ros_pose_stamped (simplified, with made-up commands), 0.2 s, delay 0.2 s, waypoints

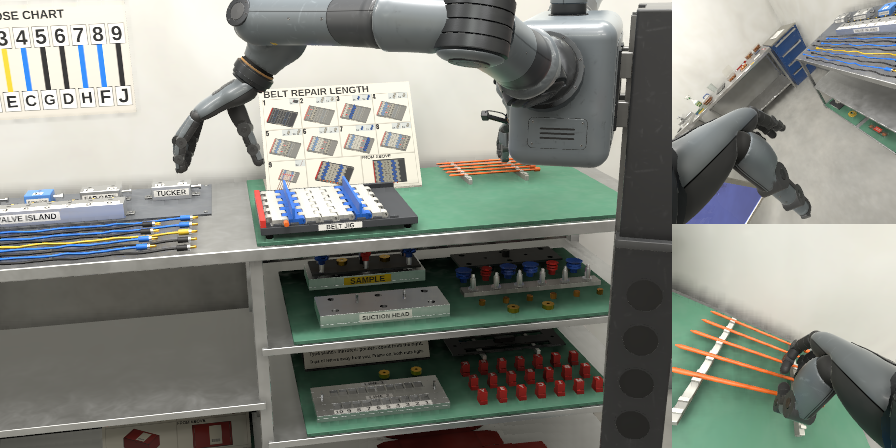R 268 -685 61, 13 -9 -99, 20 -97 12, 4, tips 17 32 108, 25 61 109, 6 44 75, -13 40 66. L 542 403 303, 0 0 -100, -92 -39 0, 96, tips 17 13 122, 29 -106 123, 6 -107 125, -18 -107 121. Base. Camera -87 1515 598, 35 -89 -31, -93 -35 -3
right_pose: {position: {x: 0.2676, y: -0.6852, z: 0.0608}, orientation: {x: 0.992, y: 0.103, z: 0.058, w: 0.053}}
right_gripper: {position: 0.0037}
right_thumb: {thumb_x: 0.0174, thumb_y: 0.0321, thumb_z: 0.1079}
right_index: {index_x: 0.0252, index_y: 0.0609, index_z: 0.1090}
right_middle: {middle_x: 0.0056, middle_y: 0.0437, middle_z: 0.0750}
right_ring: {ring_x: -0.0131, ring_y: 0.0401, ring_z: 0.0665}
left_pose: {position: {x: 0.5422, y: 0.4032, z: 0.3028}, orientation: {x: -0.833, y: 0.553, z: -0.001, w: 0.000}}
left_gripper: {position: 0.0960}
left_thumb: {thumb_x: 0.0169, thumb_y: 0.0126, thumb_z: 0.1220}
left_index: {index_x: 0.0291, index_y: -0.1060, index_z: 0.1235}
left_middle: {middle_x: 0.0056, middle_y: -0.1069, middle_z: 0.1246}
left_ring: {ring_x: -0.0180, ring_y: -0.1070, ring_z: 0.1210}
base: {forward: 0.0000, left: 0.0000, turn_left: 0.000}

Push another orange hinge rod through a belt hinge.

right_pose: {position: {x: 0.2675, y: -0.6851, z: 0.0296}, orientation: {x: 0.992, y: 0.102, z: 0.058, w: 0.054}}
right_thumb: {thumb_x: 0.0173, thumb_y: 0.0321, thumb_z: 0.1079}
right_index: {index_x: 0.0252, index_y: 0.0610, index_z: 0.1091}
right_middle: {middle_x: 0.0056, middle_y: 0.0437, middle_z: 0.0752}
right_ring: {ring_x: -0.0131, ring_y: 0.0401, ring_z: 0.0660}
left_pose: {position: {x: 0.5418, y: 0.4034, z: 0.3025}, orientation: {x: -0.833, y: 0.553, z: -0.001, w: 0.000}}
